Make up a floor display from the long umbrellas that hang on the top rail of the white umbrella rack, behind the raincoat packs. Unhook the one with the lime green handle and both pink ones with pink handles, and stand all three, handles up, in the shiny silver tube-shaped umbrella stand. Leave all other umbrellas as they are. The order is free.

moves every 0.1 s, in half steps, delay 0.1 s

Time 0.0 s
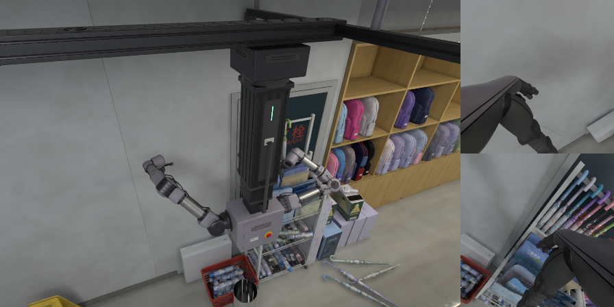C533 R582781613500600500462500592096t515488623i526605624m505606625r484606622l460602603e662768571 L380781609500600500538500407096t515512623i526395624m505394625r484394622l460398603e416723511

hold
R500496500e500496500 L500496500
R500488500e500488500 L500486500e500488500
R500474500e500474500 L500474500e500474500
R500462500e500460498 L500462500e500462500
R500450500e503434482 L500452500e502454500
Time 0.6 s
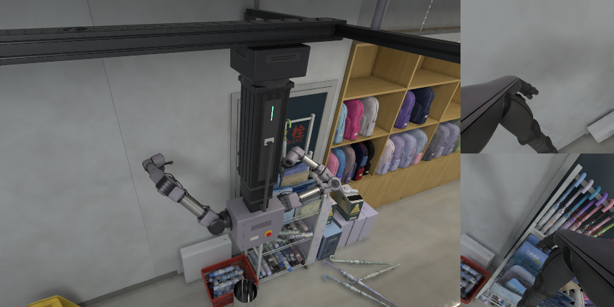C533 R582776613500600500462500592096t515488623i526605624m505606625r484606622l460602603e662763571 L380776609500600500538500407096t515512623i526395624m505394625r484394622l460398603e416718511

R498446500e503420470 L500448500e502454500
R500448500e501428478 L500448500e502454500
R500454500e500450494 L500454500e502456500
R498458502e500458500 L500458500e500458500
R500456500e500456500 L500456500e500456500
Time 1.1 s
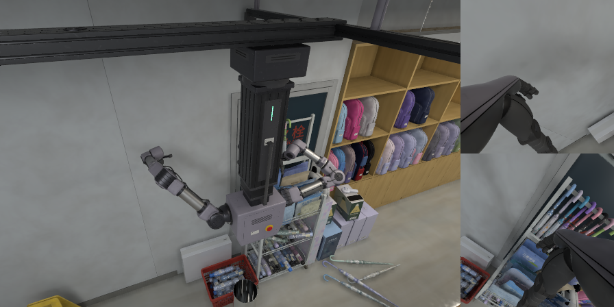C533 R582763613500600500462500592096t515488623i526605624m505606625r484606622l460602603e662746566 L380763609500600500538500407096t515512623i526395624m505394625r484394622l460398603e416706511

R500458500e500458500 L500456500e500458500
R500462500e500466504 L500462500e500460500
R500460500e500462502 L500460500e500458500
R500460500e500462504 L500462500e500458500
R500460500e500458500 L500460500e500458500
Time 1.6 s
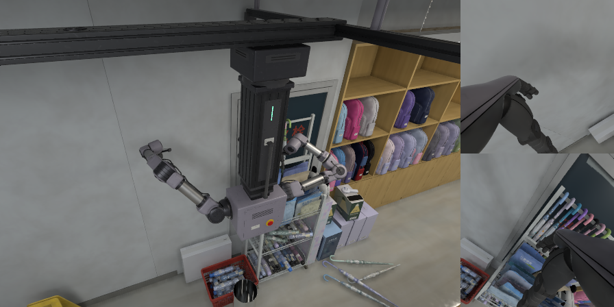C533 R582752613500600500462500592096t515488623i526605624m505606625r484606622l460602603e662735567 L380752609500600500538500407096t515512623i526395624m505394625r484394622l460398603e416695511

R500460500e500460502 L500460500e500460500
R500460500e500462502 L500460500e500458500
R500462500e500466506 L500462500e500460500
R500466500e499478516 L500466500e498460500
R500478500e497504534 L500478500e496468500
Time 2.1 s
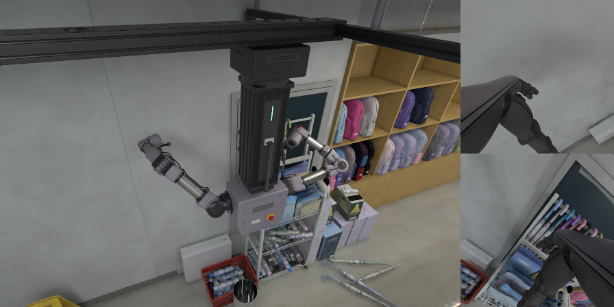C533 R582741613500600500462500592096t515488623i526605624m505606625r484606622l460602603e662726568 L380741609500600500538500407096t515512623i526395624m505394625r484394622l460398603e416684511

R500490500e497508524
R500498500e500502506
Re500496496
hold
hold
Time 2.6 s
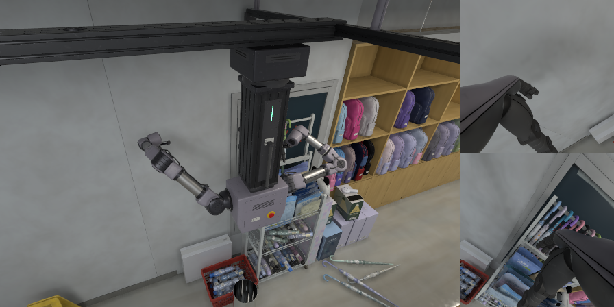C533 R582740613500600500462500592096t515488623i526605624m505606625r484606622l460602603e662728571 L380741609500600500538500407096t515512623i526395624m505394625r484394622l460398603e416682511

R496504494492504504500t500502501i500499501m500498500r500498500l500499501 L510482496502502498500
R492508488482506509500t500505501i500495501m500495500r500495500l501496502 L522464491504504496500
R489510484471510513500t500508501i499492501m500492500r501492500l501494503 L535450483508506496500
R485510481465512517500t500509501i499491500m500490500r501491500l501493503 L543442480510508494500
R487510479463514517500t500510500i500495499m500489500r501490500l501494503 L547438476510510494500
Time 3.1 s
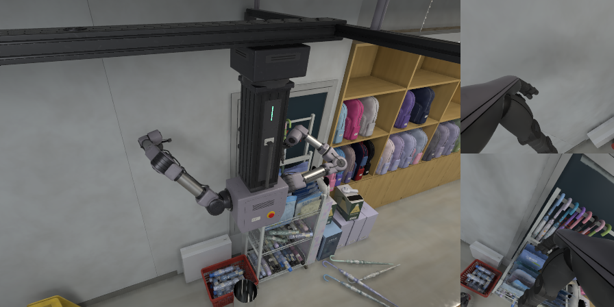C533 R579742609491598482468514594085t515496624i525595627m505598625r485598622l462596606e661726571 L386731606503600505534504406096t515512623i526395624m505394625r484394622l460398603e418679504

R485508479463516517500t500510500i500497498m500489500r501489500l501494503 L547436476508510494500
R485504479463516515500t500511500i500496499m500489500r501489500l501493502 L547440474508510494500
R487502481463516513500t500511500i499493500m500489500r501489500l502491502 L549440472510510494500
R487500481463516513500t500511500i499490500m500489500r501490500l502491501 L547442470510510494500
R485498483463516513500t500510500i499490500m500489500r501490500l502491500 L549444470508510494500
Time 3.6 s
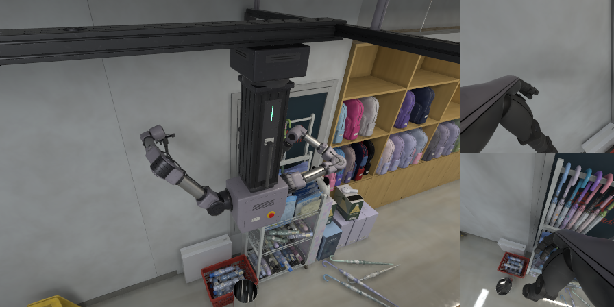C533 R575743603474585454477541588055t515513625i524585626m505580625r486580622l464583610e661726573 L399715599508599513526511404096t515512623i526395624m505394625r484394622l460398603e421676492

R485496483461518512500t500509500i499490500m500490500r501489500l502490500 L549444468510512494500
R487494485462518510500t500509500i499490500m500495500r501490500l502490500 L549446466510512494500
R486492487464516511500t500508500i499489500m500495500r500495500l502491500 L549448464510510496500
R486490487464516511500t500503500i499494500m500495500r500497500l501497500 L549448464510510496500
R486488487462516510500i500498500m500499500l501497500 L550448462510512496500
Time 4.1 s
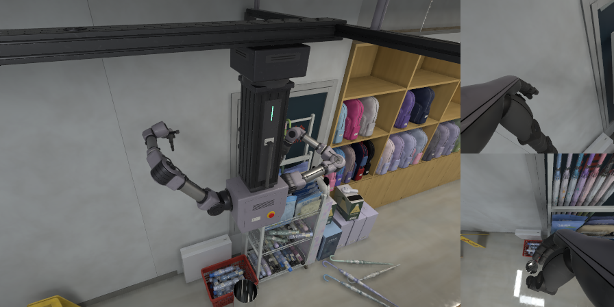C533 R570740598457561434484567572029t515525625i522569626m505569625r487568622l467569610e660727575 L412701591512597522517520403096t515512623i526395624m505394625r484394622l460398603e425676479

R486486489462516510500t500508498i500495499m500498499 L550448460510512496500
R488486492462516508500t500501500i500498500m500499500 L550452460510510496500
R488484492460514508500t500503499i500497499m500498500 L552454458510510496500
R488484494460514506500t500498500i500501500 L552454456510512496500
R488482496460514506500t500499500 L552454454510512496500
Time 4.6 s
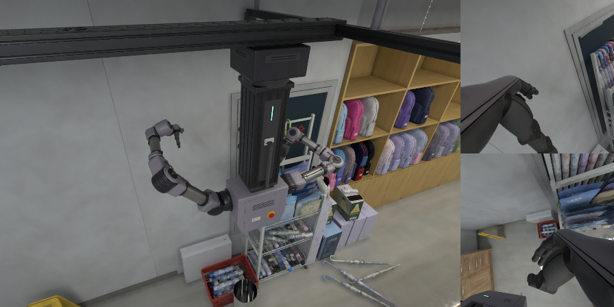C533 R566735595443531424486588546023t515528624i522566625m505566625r487567622l468568610e659730578 L426688580517594530508529405096t515512623i526395624m505394625r484394622l460398603e429678468

R490480496462512506500 L550456454510510496500
R492480498460512506500 L550458452510510496500
R494480498460512506500m500501500 L548460452510510496500
R494478500458510506500 L550462448512512496500
R494478500460508504500 L550464448512512498500
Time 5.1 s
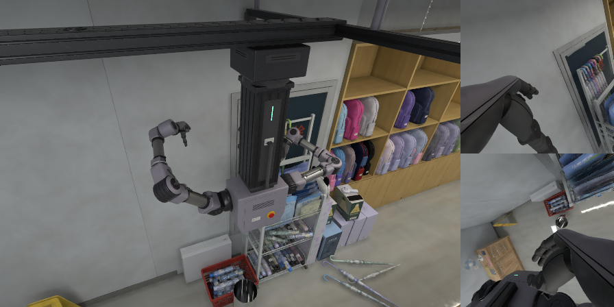C533 R564728595434499425484598513025t515527624i522567625m505567625r487567622l468568610e659735580 L440677567522590537500538408096t515512623i526395624m505394625r484394622l460398603e433682457

R496478502460508504500 L550466448510510498500
R498476502458506504500 L550468446510510498500
R500476504458504504500 L550470446510512498500
R502476506458504504500 L550472444512512498500
R504476506458504504500 L550474442512510498500
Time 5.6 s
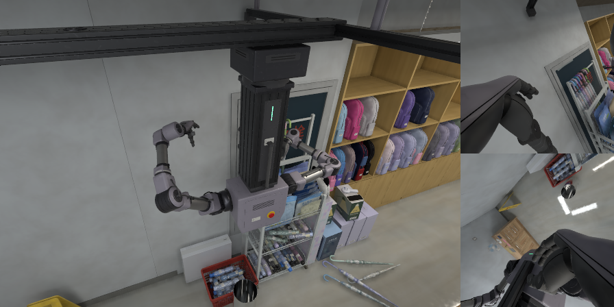C533 R563721596431469435480595476025t515527624i522567625m505567625r487567622l468568610e659739581 L453668553526586544491548413096t515512623i526395624m505394625r484394622l460398603e437687446

R506478506458502504500 L550478440510510498500
R506478506458500504500 L548480440510512498500
R508478508458498504500 L540484450508510498500
R510476510458496504500 L532488461506508498500
R512478510458494504500 L517494479
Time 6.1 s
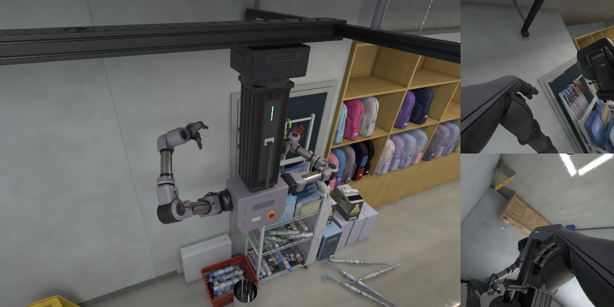C533 R565714599432445451478578442025t515527624i522567625m505567625r487567622l468568610e658749582 L465663539531582549485555418096t515512623i526395624m505394625r484394622l460398603e440694439

R514480513458492502500 L506500492
R516482513458492502500 L500500500500502500500
R517482515458490504500
R515484515460488506500e486560503
R517484517460488502500e492526498
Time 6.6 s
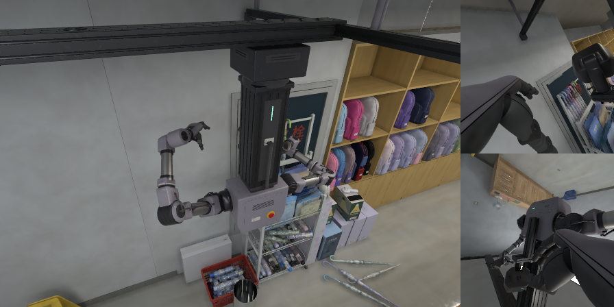C533 R570708603437428471482550415025t515527624i522567625m505567625r487567622l468568610e655761583 L465663538531581549483556419096t515512623i526395624m505394625r484394622l460398603e440694438

R515484519460486504500e500512494
R519486521460484504500e504502492
R521490521462482504500e512480488
R521492521462482504500
R521492523462482504500
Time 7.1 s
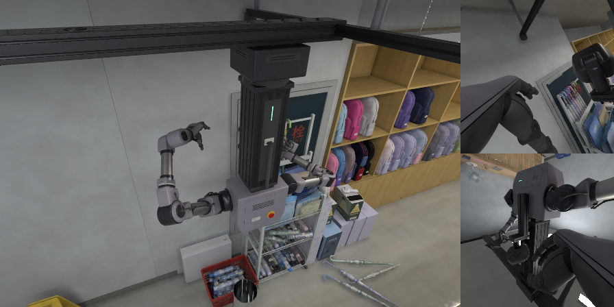C533 R575704609443419489495516401025t515527624i522567625m505567625r487567622l468568610e656760581 L465663538531581549484556419096t515512623i526395624m505394625r484394622l460398603e440694438

R521496523464480505500e486548497 L500500500
R523498523466478505500e496520494
R523500523466476505500
R523502525466476505500
R521504527466476505500
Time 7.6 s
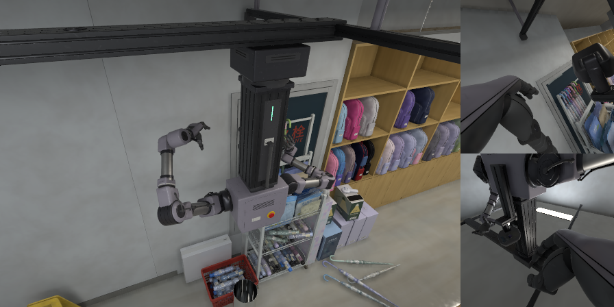C533 R581704616446416505515485402025t515527624i522567625m505567625r487567622l468568610e655767579 L465663538531581549483556419096t515512623i526395624m505394625r484394622l460398603e440694438

R521506529466474505500
R521508531468474505500
R519510531468474507500
R519512531468472507500
R517514531468472507500
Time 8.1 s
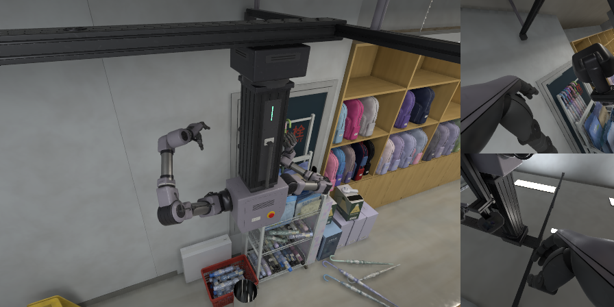C533 R587706624447417517539459418025t515527624i522567625m505567625r487567622l468568610e652776578 L465663538531581549483556418096t515512623i526395624m505394625r484394622l460398603e440694438

R517516533468472507500
R515518535470472505500
R513520535470472507500
R515524535470470507500
R513526535470470507500
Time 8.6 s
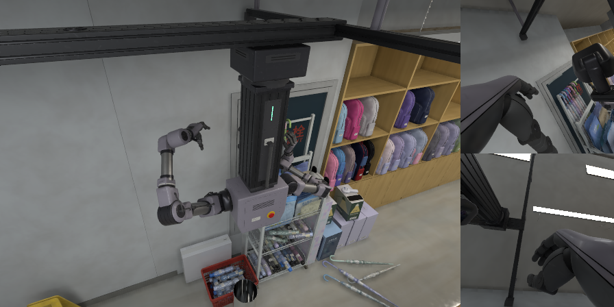C533 R591711634446419526561442446025t515527624i522567625m505567625r487567622l468568610e651780575 L465663538531581549483556418096t515512623i526395624m505394625r484394622l460398603e440694438

R511528536470472507500
R511530536470470509500
R511532536470470509500
R509534536470472509500
R507536536472472509500
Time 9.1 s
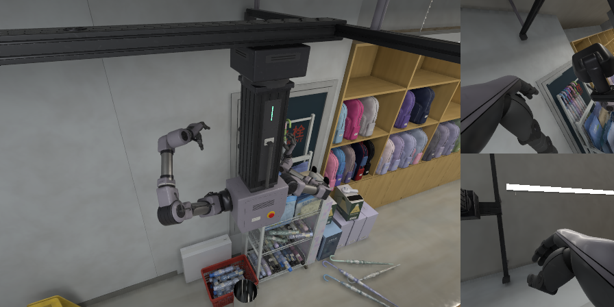C533 R593720643445423532576438481025t515527624i522567625m505567625r487567622l468568610e651782573 L465663538531581549483556418096t515512623i526395624m505394625r484394622l460398603e440694438

R507540534472472509500
R507544534470470509500
R507542534470472509500
R505546534468472511500
R503548532470472511500
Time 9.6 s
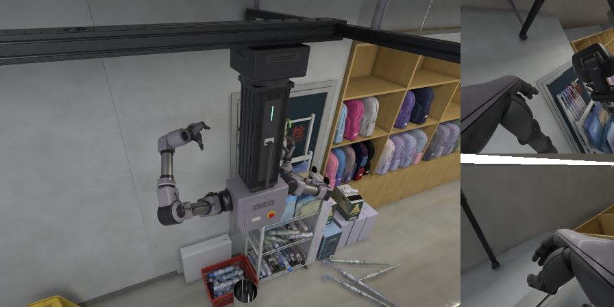C533 R595731653442427537581445519025t515527624i522567625m505567625r487567622l468568610e652781570 L465663538531581549483556418096t515512623i526395624m505394625r484394622l460398603e440694438

R503550530469474513500
R505554530469474513500
R505556528469476513500
R505558528467476513500
R503560526467476515500
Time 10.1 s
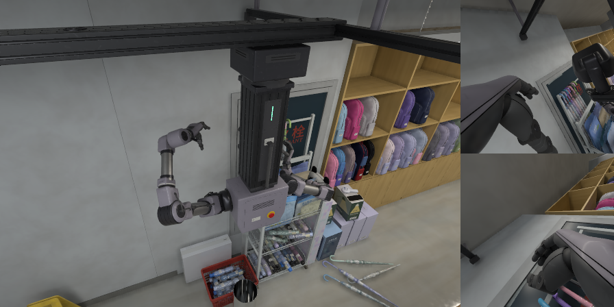C533 R596746660442431543579465551025t515527624i522567625m505567625r487567622l468568610e654780568 L465663538531581549483556418096t515512623i526395624m505394625r484394622l460398603e440694438

R505560524467478517500
R505562520467478517500
R505562518467480517500
R503554514471484515500
R504542508479488513500
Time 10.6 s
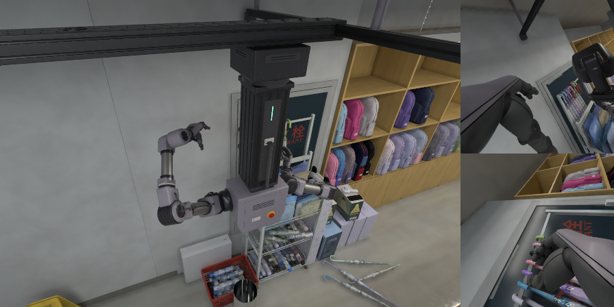C533 R598761666444435551570494571025t515527624i522567625m505567625r487567622l468568610e656776566 L465663538531581549483556418096t515512623i526395624m505394625r484394622l460398603e440694438

R502524506488492508500
R500510502
hold
hold
hold
B506501496
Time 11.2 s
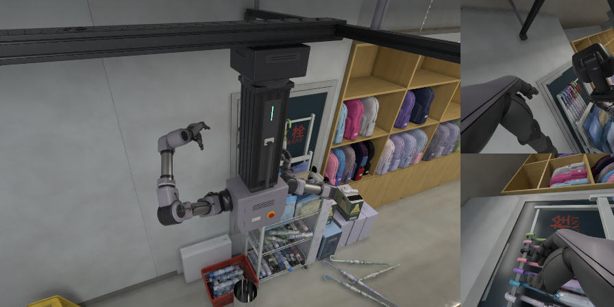C533 R598765667444436552568500573025t515527624i522567625m505567625r487567622l468568610e657776566 L465663538531581549483556418096t515512623i526395624m505394625r484394622l460398603e440694438

B516503488
B527505479
B538507471
B548509463
B555510458
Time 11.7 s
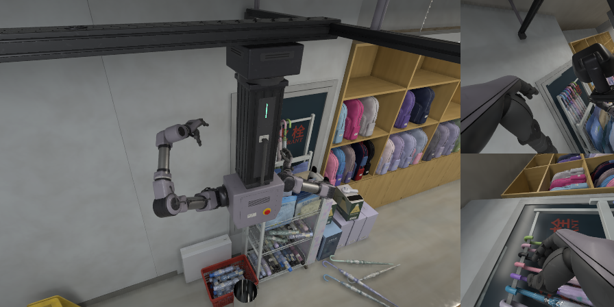C533 R601765673447436556573500569025t515527624i522567625m505567625r487567622l468568610e653775569 L461663554534581547478556420096t515512623i526395624m505394625r484394622l460398603e426694459

B562510453
B566510449
B568511448
B567511449
B566511450
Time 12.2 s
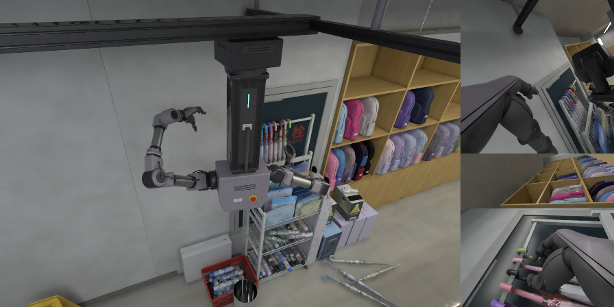C533 R612765688458436564584500555025t515527624i522567625m505567625r487567622l468568610e645775577 L453663595542581540464555425096t515512623i526395624m505394625r484394622l460398603e402694510

B562510452
B554509458
B548508463
B538507470
B527505478
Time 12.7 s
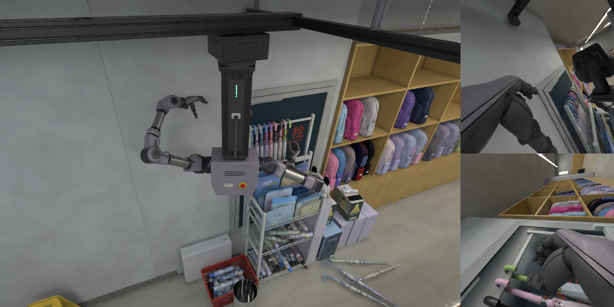C533 R625765700469436570591500541025t515527624i522567625m505567625r487567622l468568610e639775584 L452663634548581533453555432096t515512623i526395624m505394625r484394622l460398603e389694555

B516503487
hold
hold
hold
hold
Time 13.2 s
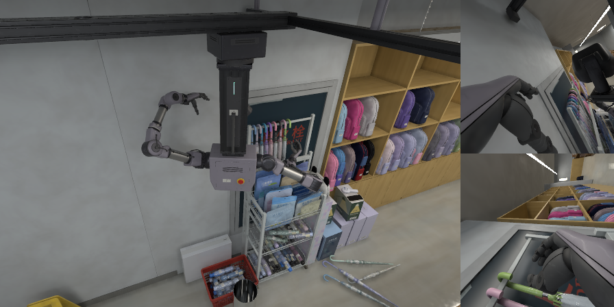C533 R627765701471436571593500538025t515527624i522567625m505567625r487567622l468568610e638776585 L453663641549581531451555433096t515512623i526395624m505394625r484394622l460398603e388694561

hold
R500484506
R497468516
R495450526
R491444532
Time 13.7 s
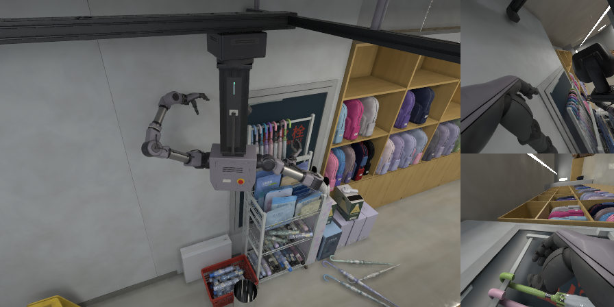C533 R627760703471436571593500538025t515527624i522567625m505567625r487567622l468568610e640772588 L453663641549581531451556433096t515512623i526395624m505394625r484394622l460398603e387694561

R490440538
R488446538
R489454536
R487458533
R487466531
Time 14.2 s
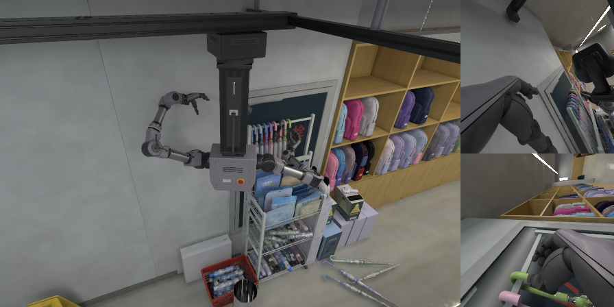C533 R624746713471435571593500538025t515527624i522567625m505567625r487567622l468568610e639776596 L453663641549581531451556433096t515512623i526395624m505394625r484394622l460398603e388694561

R487472531
R489474530
R489476526
R493484518
R495490514
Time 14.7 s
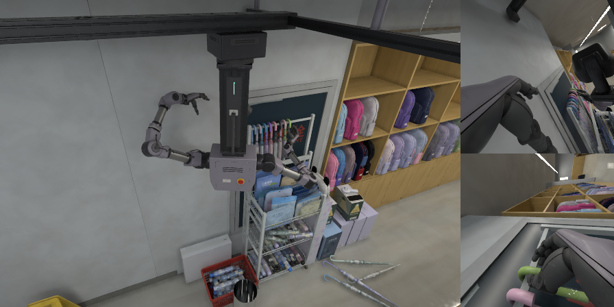C533 R621739720471435571593500538025t515527624i522567625m505567625r487567622l468568610e634784603 L453663641549581531451556433096t515512623i526395624m505394625r484394622l460398603e388694561

R496494508
R498496504
hold
R500498500
hold
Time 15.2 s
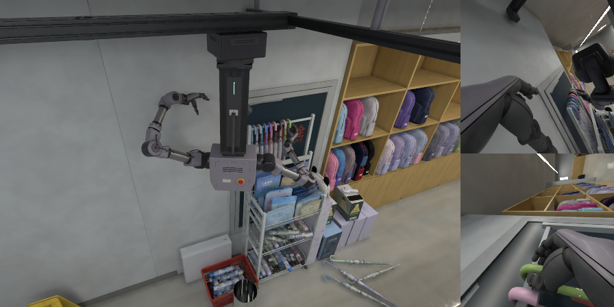C533 R620737722471436571593500538025t515527624i522567625m505567625r487567622l468568610e633785604 L453663641549581531451556433096t515512623i526395624m505394625r484394622l460398603e388694561

hold
R498500500i500499500m500499500r500498500l501497500
R498498500500502498500t500504500i500495500m500495500r500495500l501494500
Rr500495500l501494500
R500500500500500500500i500495500m500495500r500494500l501493500
Rt500503500i500495500m500495500r500494500l501493500
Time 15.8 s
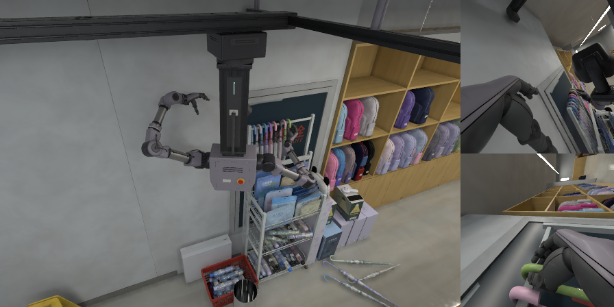C533 R620737722471436571593499537017t515531624i522562625m505562625r488562622l469561610e633785604 L453663641549581531451556433096t515512623i526395624m505394625r484394622l460398603e387694561

Rt500503500i500495500m500495500r500494500l501493499
Rt500503500i500500499m500495500r501494500l501494499
Rt500501500i500498500m500499500l500499500
Rt501513496i499492497m500497498
Rt503525490i499485495m500494496
